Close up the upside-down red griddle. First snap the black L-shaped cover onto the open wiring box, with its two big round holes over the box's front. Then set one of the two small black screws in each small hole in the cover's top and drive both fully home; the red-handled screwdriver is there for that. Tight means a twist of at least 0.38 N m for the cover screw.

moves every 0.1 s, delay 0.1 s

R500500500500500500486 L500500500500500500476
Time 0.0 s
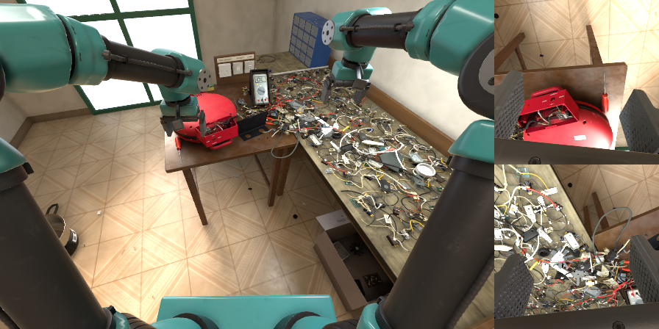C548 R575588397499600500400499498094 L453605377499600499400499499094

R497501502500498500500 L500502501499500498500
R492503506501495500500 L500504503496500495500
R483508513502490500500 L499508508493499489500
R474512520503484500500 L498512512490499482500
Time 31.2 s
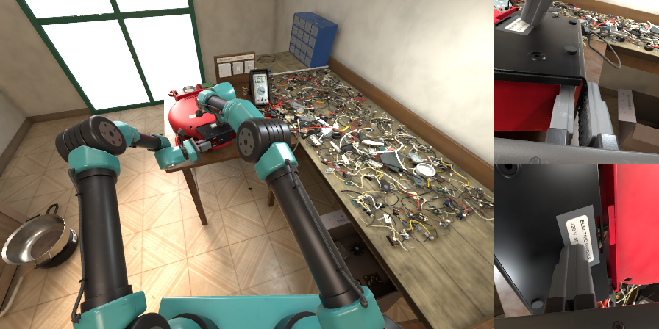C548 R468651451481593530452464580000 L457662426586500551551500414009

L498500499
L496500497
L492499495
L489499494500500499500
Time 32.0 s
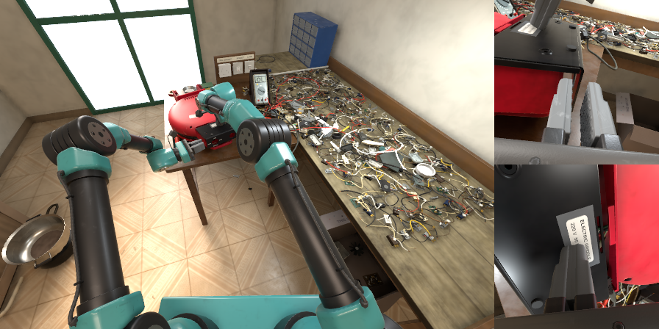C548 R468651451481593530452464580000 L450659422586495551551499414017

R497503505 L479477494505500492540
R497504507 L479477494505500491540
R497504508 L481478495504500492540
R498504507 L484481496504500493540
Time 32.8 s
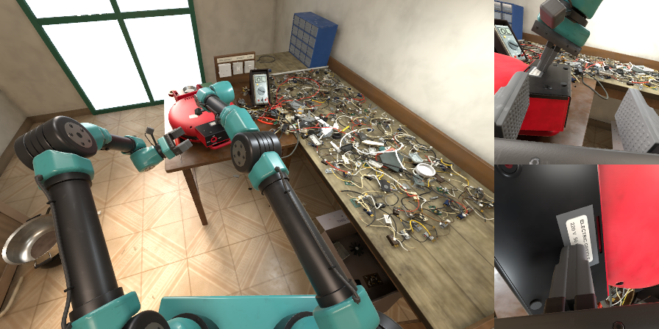C548 R466651455481594530451465580000 L436644418583475550551499414089

R500514501
R500516501
R500517501
R500518501
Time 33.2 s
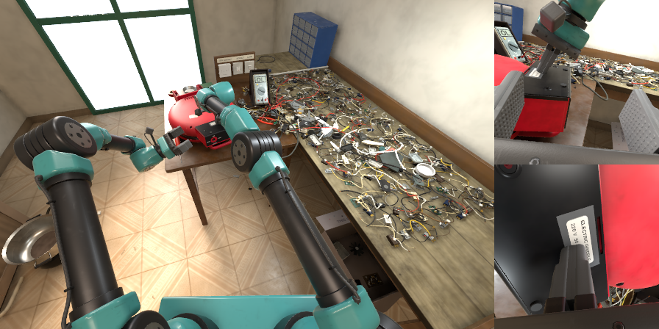C548 R466652455481593530452464580000 L436644419583474550551499414094

R500519501
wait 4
L500501501
hold
hold
hold
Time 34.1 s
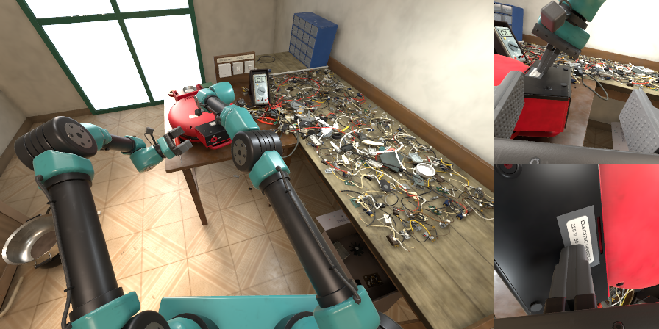C548 R466652455481593531452464580000 L436644419583474550551499414094

R500517501
R500515501
R500510501
R500505501
R501495501
R502485501500499499540
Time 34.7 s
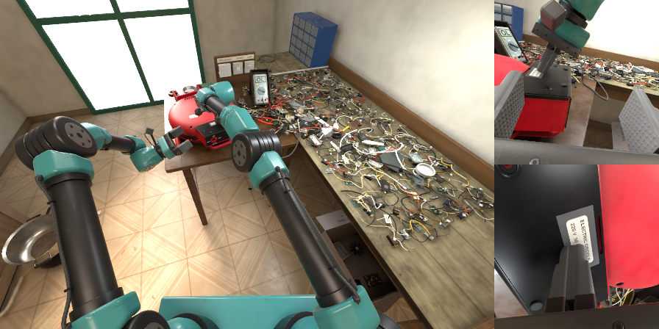C548 R466651455481593530451464580000 L436644419583474550551499414094

R510477501500494497500
R520477501501488495500
R534483502501480492500
R545489502501472488500
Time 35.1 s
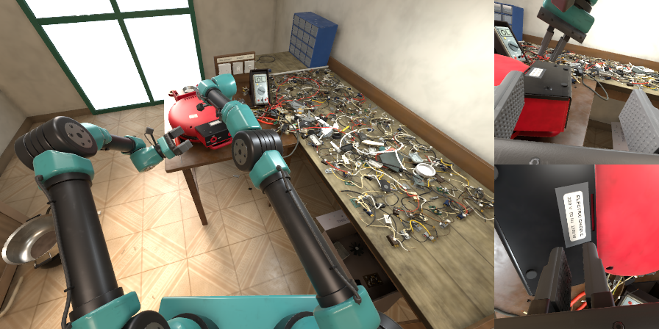C548 R471643455482594529443466575020 L436644419583474550551499414094

R553494502500467487500
R555497502500465487500
R553506501499463487500 L501500501
R547515500498463488500
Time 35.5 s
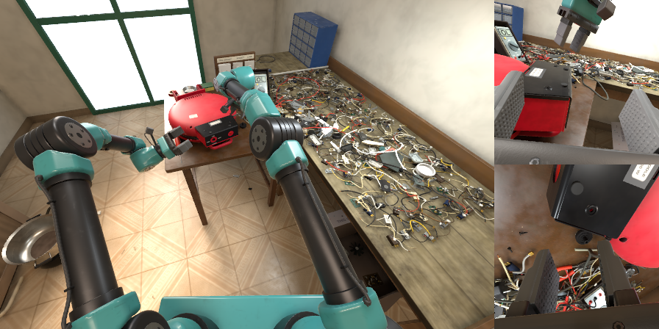C548 R493640456488597523410479539040 L436644419583474550551499414094

R541527500498463489500 L500500500
R535538500497463490500
R528546499497463491500
R523550498496463492500
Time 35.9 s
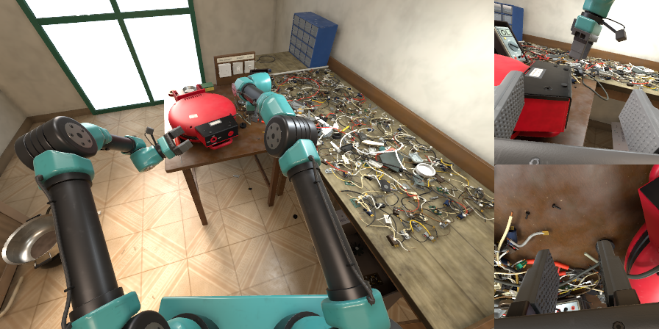C548 R511651457493599514401496484040 L436644419583474550551499414094

R515546498496467493500
R509541499496471494500
R505529500498479496500
R501519499499487498500
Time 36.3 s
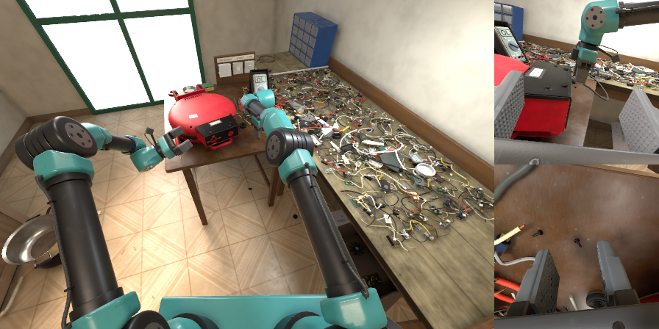C548 R519671456498600506421503438040 L436644419583474550551499414094

R500508500
R500503500499499500500
hold
hold
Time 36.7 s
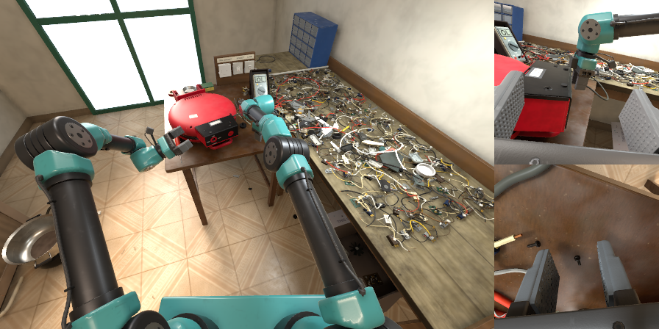C548 R519676456499600505429503429040 L436644419583474550551499414094

R500499500500500500496
R500500501500499499500
R500502501501499499496
R500504501501499498496
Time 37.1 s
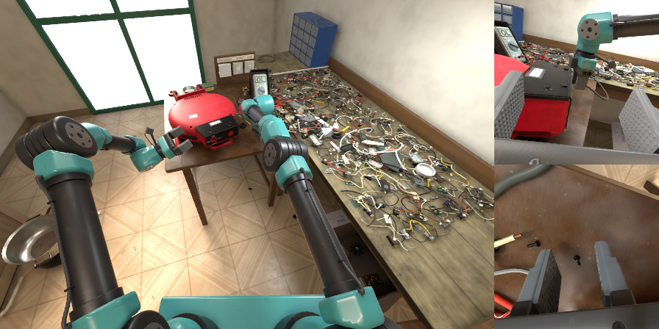C548 R519676456500600505430503429036 L436644419583474550551499414094

R501504502501498497500
R500506502501497497496
R500504502501497497500
R500505501500498498496
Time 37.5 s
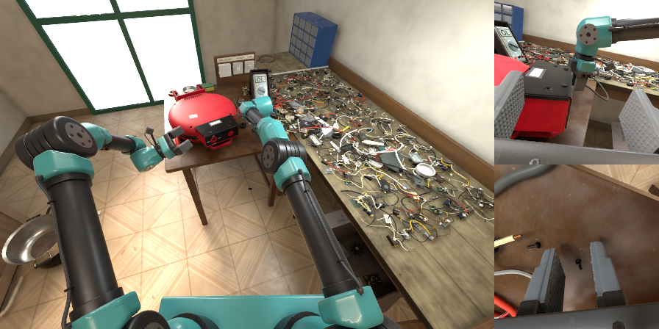C548 R519678457503600506432507427028 L436644419583474550551499414094

R500506501500499498500
R501505501500499499496
R499506500
R500505500500500500496
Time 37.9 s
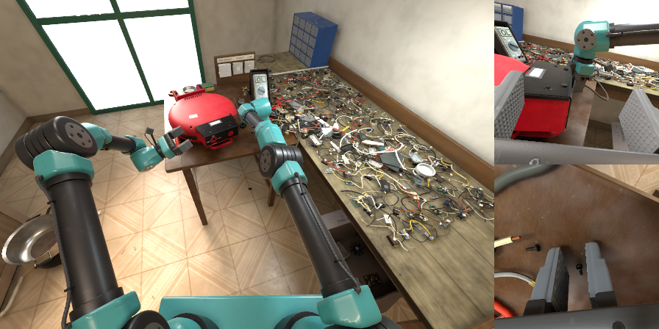C548 R519681457506600507434509425020 L436644419583474550551499414094

R500505500
R500505500
R500506500
R500500500
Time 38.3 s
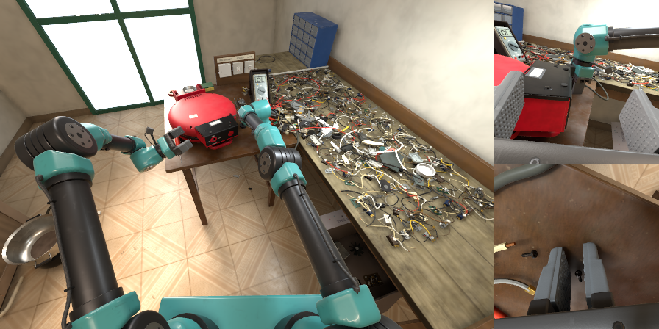C548 R519683457506600507434509425016 L436644419583474550551499414094

hold
R500500500500500500497
hold
hold
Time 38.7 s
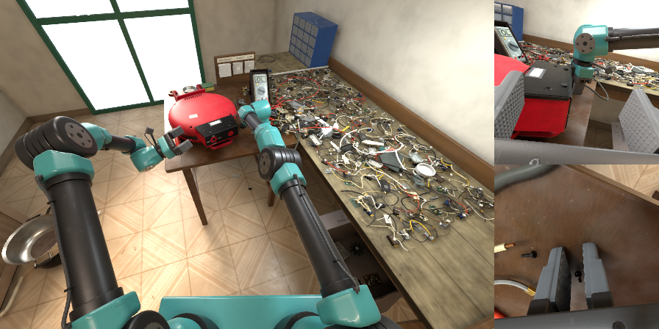C548 R519683457506600506434508425016 L436644419583474550551499414094

hold
R500500500500500500497
R500500500500500500497
R500501500500500500497
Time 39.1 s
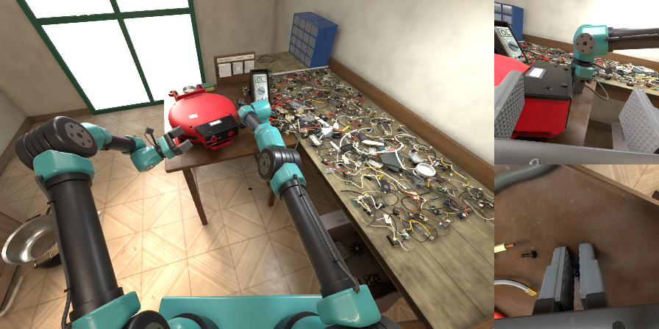C548 R519683457506600506434508425010 L436644419583474550551499414094

hold
hold
R500501500500500500497
hold
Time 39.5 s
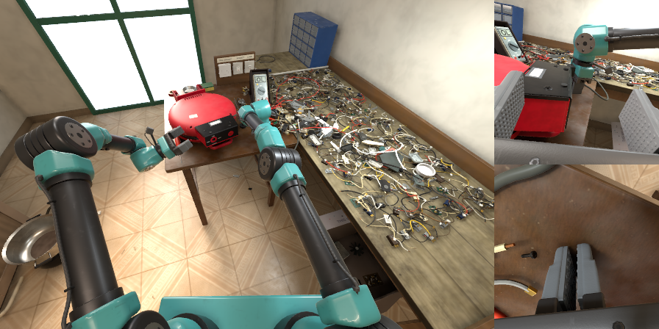C548 R519683457505600506434508425007 L436644419583474550551499414094

hold
R500499500
R500495499
R500486497500501501500
R500476493500503503500
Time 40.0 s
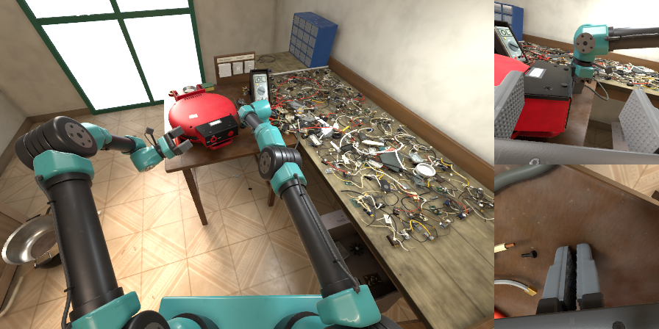C548 R519682457506600506434508425006 L436644419583474550551499414094

R497467490498507508500
R494459488495512514500
R489456489492519521500
R486454492489525527500
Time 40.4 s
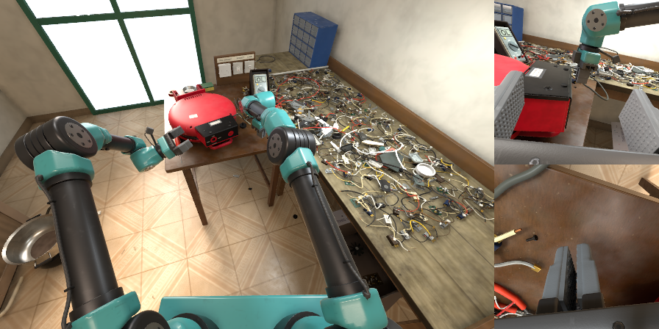C548 R518669453494600503426498432006 L436644419583474550551499414094

R482456493487528529500
R478460493485529529500
R472468492483530529500
R466476491482530528500
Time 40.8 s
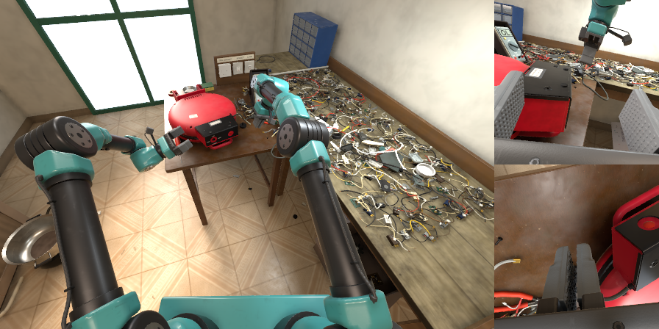C548 R510650449455589496416456470006 L436644419583474550551499414094

R460482490480530526500
R456486490478530526500
R456490491477529525500
R458490491476529524500
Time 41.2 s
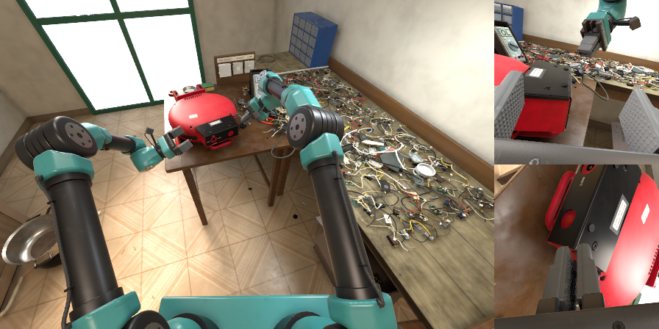C548 R493641445423563502439425523006 L436644419583474550551499414094

R458490490475528524500
R458490491474528524500
R459492492473527523500
R461493492473526523500
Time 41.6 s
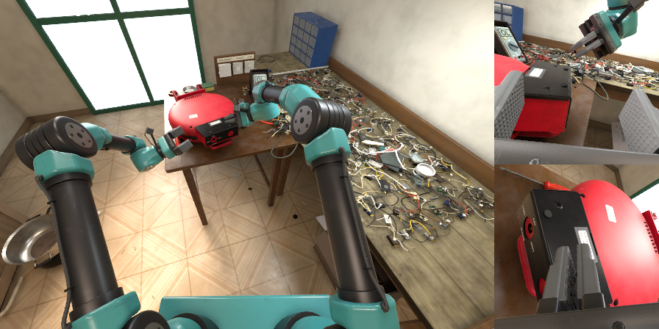C548 R475637441409537519486429569006 L436644419583474550551499414094

R463498493472526523500
R466505496471524522500
R472512499474521520500
R478516500478519518500
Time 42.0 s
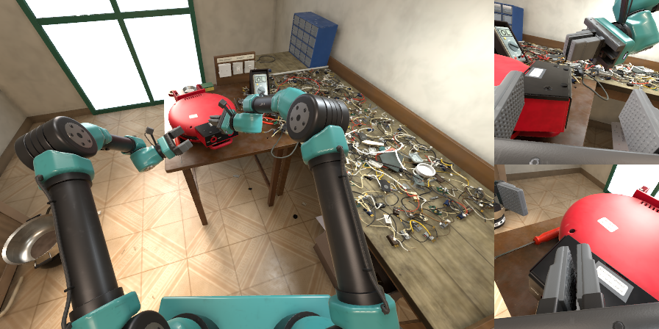C548 R459636438412520542535467588006 L436644419583474550551499414094

R486514501484513513500
R492510501490507508500
R496505500495504504500
R499501500
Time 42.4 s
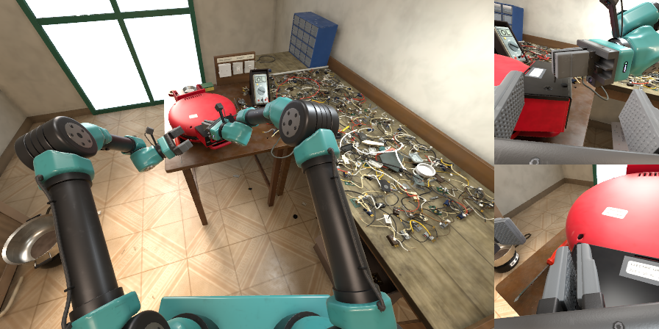C548 R452641438418515555556499583006 L436644419583474550551499414094

hold
hold
hold
R500500501
R499500501
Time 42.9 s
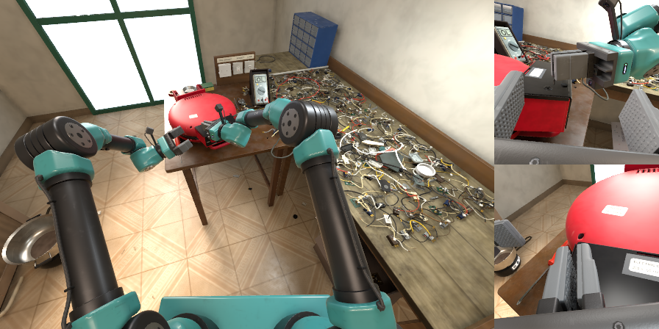C548 R452642438419515556557500582006 L436644419583474550551499414094

R498501502500499499500
R497501503
R498501503500499500500
R498502502
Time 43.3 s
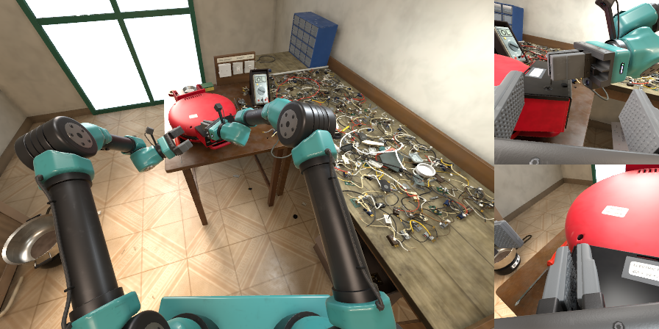C548 R451642440418516556556500583006 L436644419583474550551499414094

R499503501
hold
R501502500
R500503500
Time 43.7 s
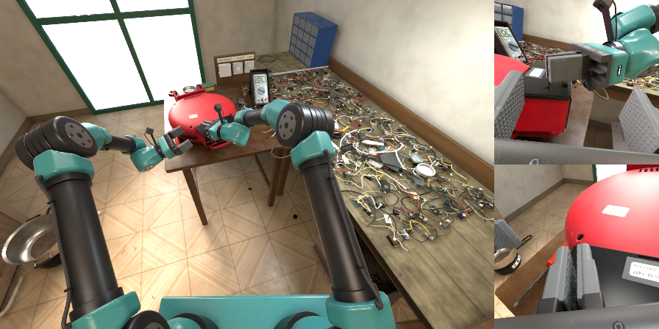C548 R450643440418515555556500583006 L436644419583474550551499414094

R500503500
R500502500
R500502500
R500503500
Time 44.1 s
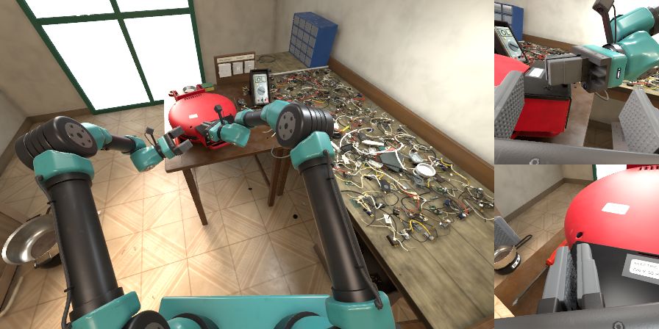C548 R450644440418515555556500583006 L436644419583474550551499414094

R500503500
R500503500
R500503500
R500503500
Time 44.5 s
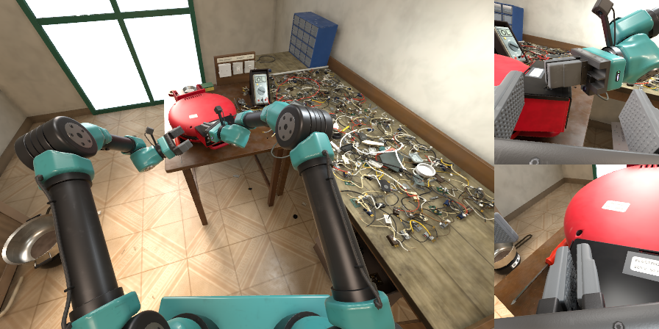C548 R450645440418515555556500583006 L436644419583474550551499414094

hold
R500500500
hold
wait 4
R500500501500500500512
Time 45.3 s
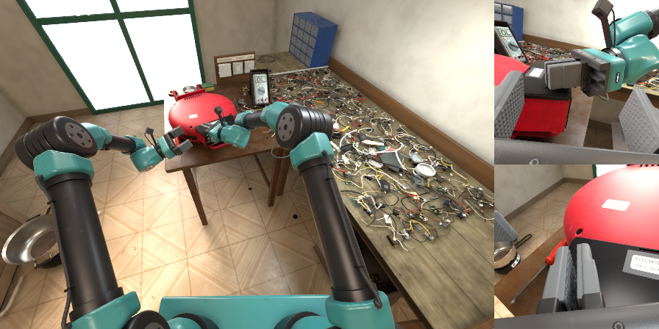C548 R450646440418515555556500583006 L436644419583474550551499414094

hold
hold
hold
R500499500
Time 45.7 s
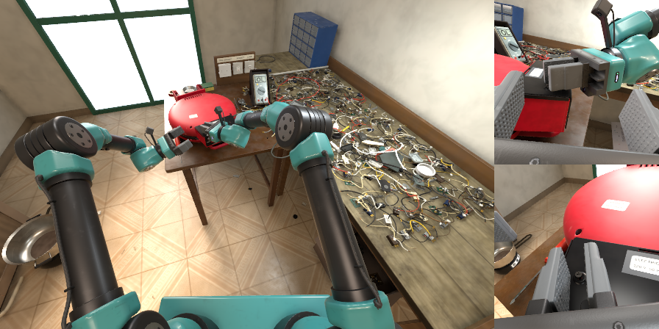C548 R450646440418515555556500583018 L436644419583474550551499414094

R501498499
R502495499
R503489498
R507483497501499499500
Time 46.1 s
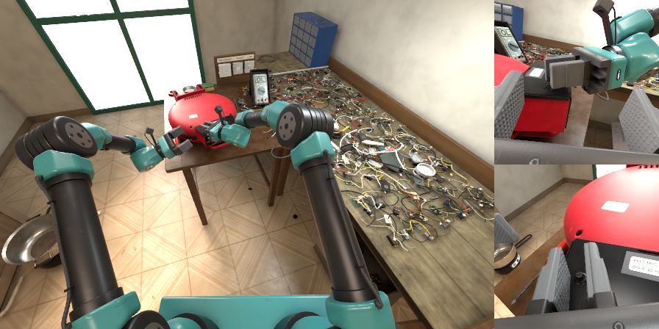C548 R451644440418515555556500583018 L436644419583474550551499414094

R514479497503497498500
R523480501506493495522
R534484508511486490500
R540490514515481486500
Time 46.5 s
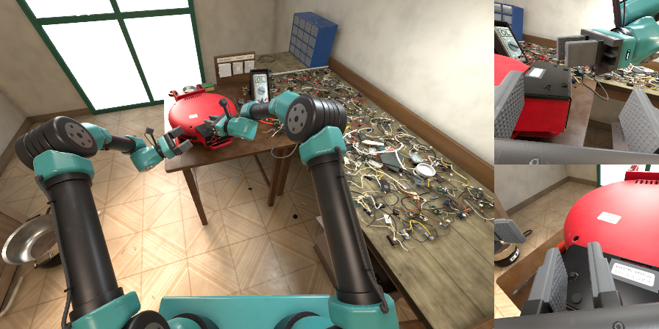C548 R459636439415516550549490587028 L436644419583474550551499414094

R543497518516479484500
R545501520516478481500
R548505521515477478500
R550505523514477476500
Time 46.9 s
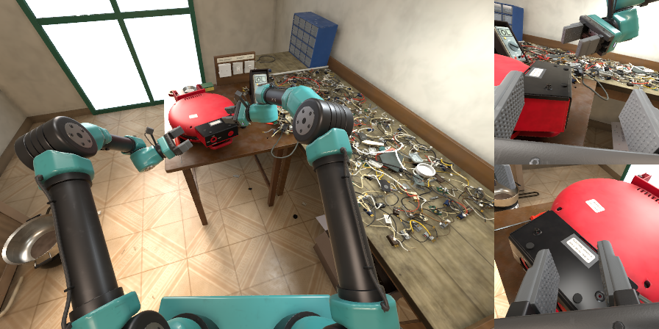C548 R478634447408531526512460591040 L436644419583474550551499414094

R546509519512480476500
R538513514509484478500
R531515511508485480500
R533524509510485477500
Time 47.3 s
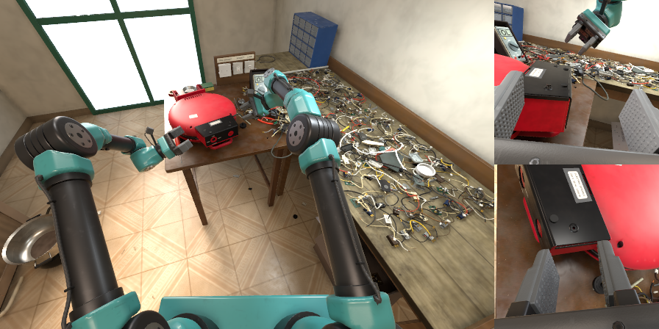C548 R497639455419558508471449581040 L436644419583474550551499414094

R539536507514485471500
R540546505513485466500
R538552503508486462500
R529553501504489463500
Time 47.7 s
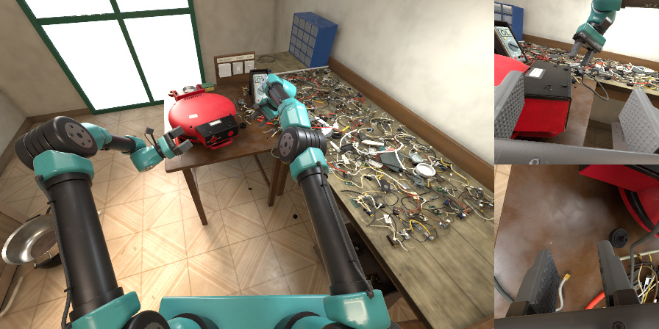C548 R515655458451587506433459562040 L436644419583474550551499414094

R520548501503492466500
R512537501503494473500
R504527500503496482500
R500513500502498491500
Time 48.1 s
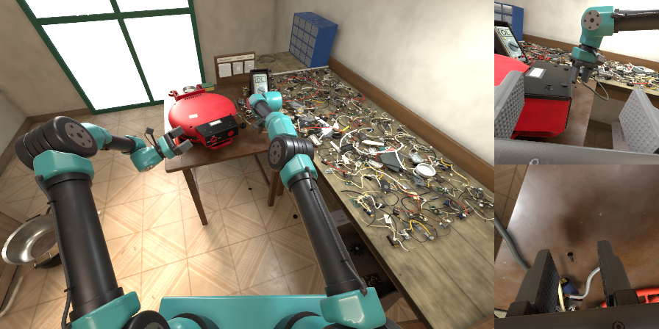C548 R524674458494600507416491553040 L436644419583474550551499414094

hold
hold
R499501500
hold
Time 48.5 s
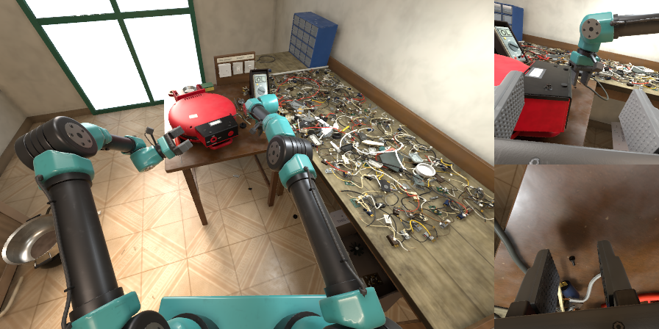C548 R524676458499600508415495552040 L436644419583474550551499414094

R500501500500500500496
R501501501
R502501501500500501496
R502503501500500503500
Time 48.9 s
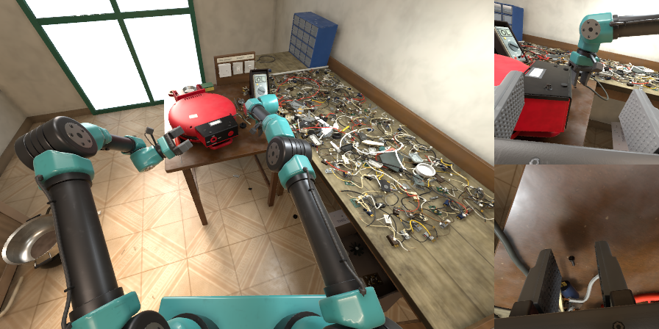C548 R524676458498600508415495552033 L436644419583474550551499414094

R502503501500500503496
R502505500499500503500
R503505500499500503496
R503505501500500503500
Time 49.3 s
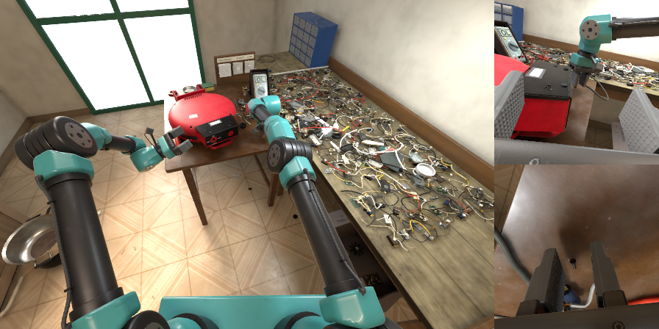C548 R525678458494600507415491552025 L436644419583474550551499414094

R503504501500500503496
R502505500
R502505500500500502496
R500505500
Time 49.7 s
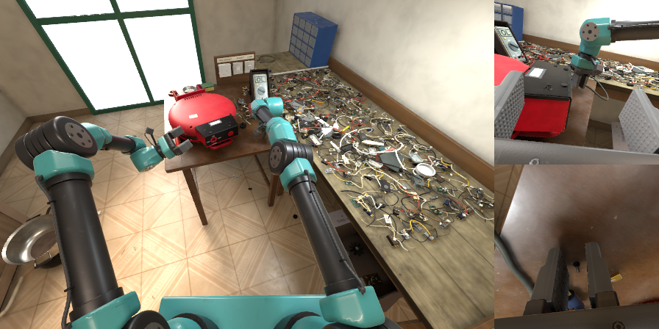C548 R526680459490599507415488552017 L436644419583474550551499414094

R500505500
R499506500
R501505500
R500506500
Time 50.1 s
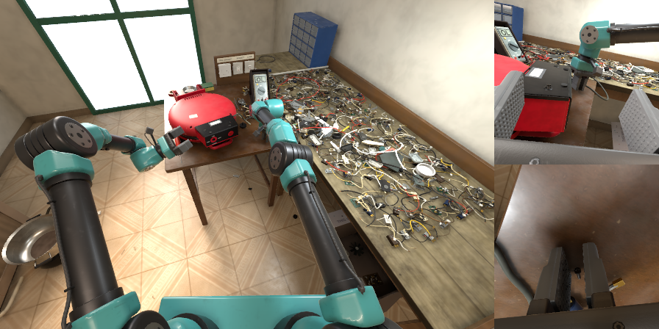C548 R526682459489599507416487552016 L436644419583474550551499414094

R500505500500501500497
R500500500500500500500
hold
hold
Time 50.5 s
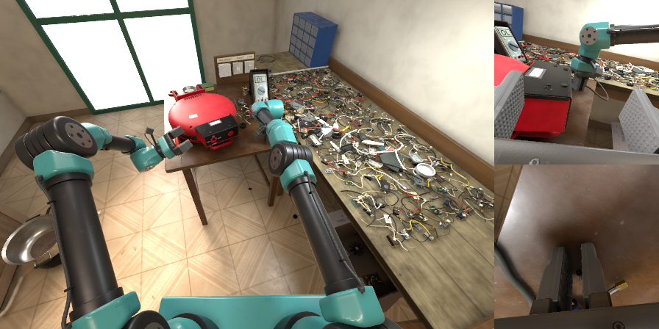C548 R526682459489599507416487552013 L436644419583474550551499414094

hold
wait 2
R500500500500500500497
hold
R500501500500500500497
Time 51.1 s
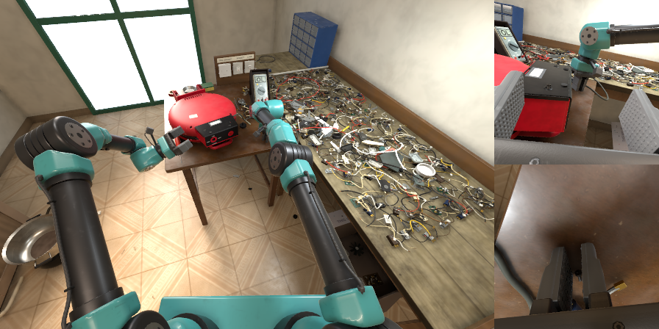C548 R526683459489599507416487552010 L436644419583474550551499414094

hold
R500500500500500500497
hold
hold
